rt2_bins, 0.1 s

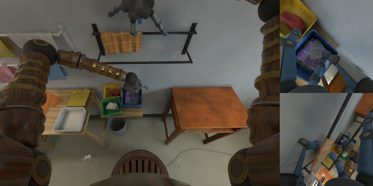R 710 9 602, 50 1 -87, -82 33 -47, 44, tips 0 -32 179, 144 0 160, 0 32 179, -146 0 158. L 685 55 123, 45 1 -89, 89 2 45, 0, tips 0 6 182, 115 0 177, -1 -13 184, -116 0 177. Base. Head 0 55. Camera 111 0 861, 58 0 -82, 0 -100 0

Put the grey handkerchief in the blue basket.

0 128 128 128 128 128 128 198 128 128 128 128 128 128 128 128 128 128 128 128 123 129 124 128 128 128 255 128 128 128 128 128 128 128 128 128 128 128 128 128 128 128 128 128
